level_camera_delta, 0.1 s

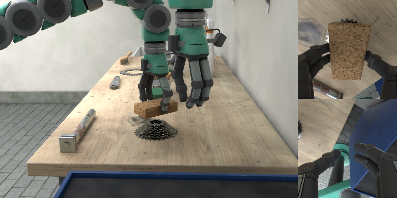R 80 207 690, 0 100 0, 44 0 -90, 24, tips 0 -21 146, 12 20 146, -12 20 147. L 14 295 923, 0 100 0, 55 0 -84, 57, tips 0 38 145, 12 -36 147, -12 -36 146. Camera 379, -1 29 96, 100 2 0

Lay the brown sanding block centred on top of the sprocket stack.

R500500500t500501500i500499500m500500500 L500508501500500500485t500485497i500511498m500512498
